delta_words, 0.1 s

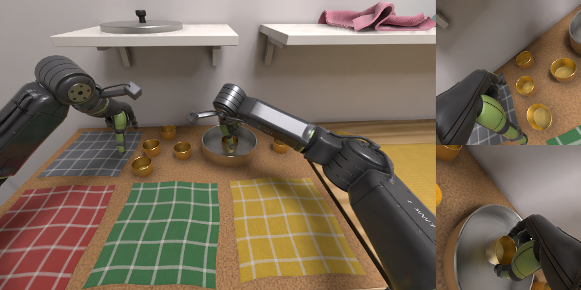R 41 379 514, 21 98 3, -13 0 99, 36, tips 15 11 124, 15 79 126, 6 45 63, -10 43 56, -22 42 51. L -254 303 423, 0 100 0, 5 0 -100, 72, tips 15 12 123, 16 -105 124, 6 -43 74, -10 -40 67, -21 -39 60. Base. Head -3 38. Camera 1222, 0 62 79, 100 0 0

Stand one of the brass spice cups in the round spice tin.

R down 1 tipaway 0 open 4t500496500i500504500m500500500r500499500l501500500 L right 0 tipaway 0t500500500i500500500m500500500r500500500l500501500 B500500500
